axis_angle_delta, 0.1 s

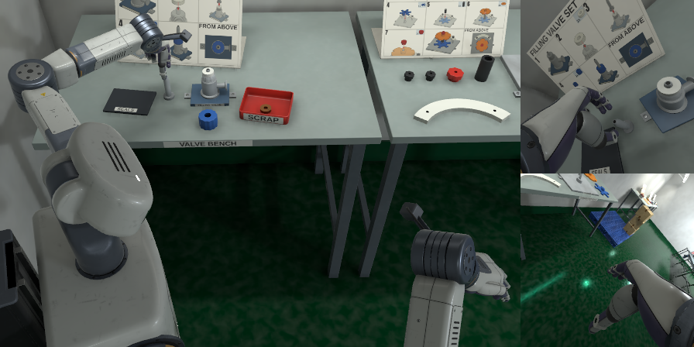R 607 -213 236, 0 0 -100, 100 0 0, 96, tips 15 -12 123, 21 106 124, 4 106 125, -13 107 122, -28 104 102. L 317 788 106, 0 0 -100, -32 -95 0, 41, tips 15 -19 124, 24 -75 125, 6 -75 125, -10 -40 66, -21 -39 60. Base. Camera 117 -511 1046, 25 63 -74, 93 -36 0

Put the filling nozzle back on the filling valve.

right position: 0.0 0.0 0.0
left position: 0.1 0.0 0.0; gripper: 4.1; thumb: 0.0 0.0 0.0; index: 0.0 0.0 0.0; middle: 0.0 0.0 0.0; ring: 0.0 0.0 0.0; little: 0.0 0.0 -0.1
base: 0.0 0.0 0.0
